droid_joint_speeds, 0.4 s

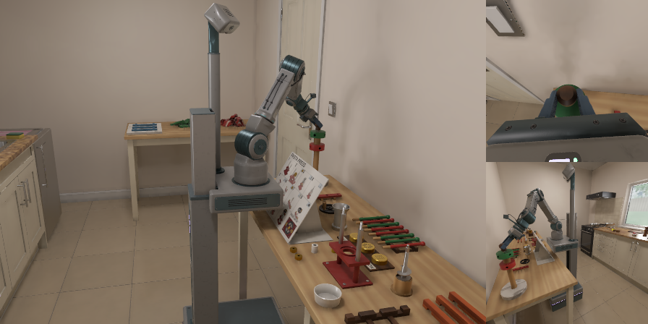R joints -25 33 38 99 -84 47 -80, 530 444 341, 72 15 -68, 21 -98 0, 36. Torso joints 608. Base. Camera -287 -1566 760, 19 94 -29, 98 -19 1

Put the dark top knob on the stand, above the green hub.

[0.00, 0.00, 0.00, 0.00, 0.00, 0.00, 0.00, 0.50, 0.000, 0.000, 0.000, 0.000]
